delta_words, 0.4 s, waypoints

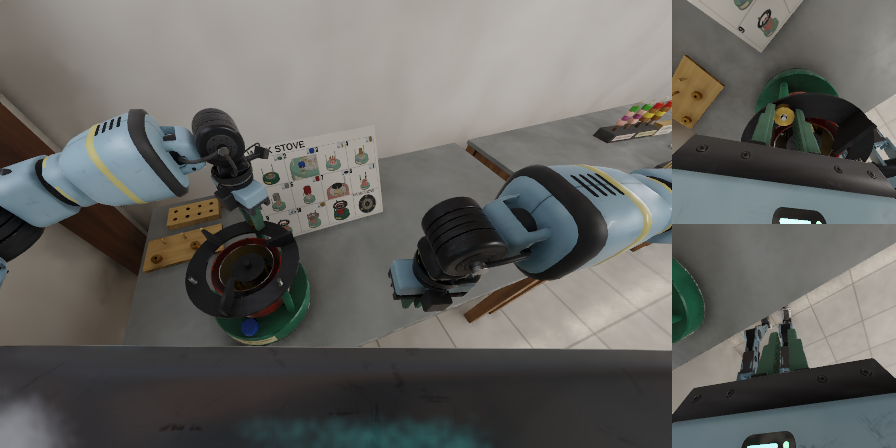R 143 418 159, -1 100 2, 100 1 5, 12. L -190 397 340, 0 100 0, 79 0 -61, 25. Base. Camera 620, 0 77 64, 100 0 0

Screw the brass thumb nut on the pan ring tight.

R right 0 L right 0 cw 48 close 10
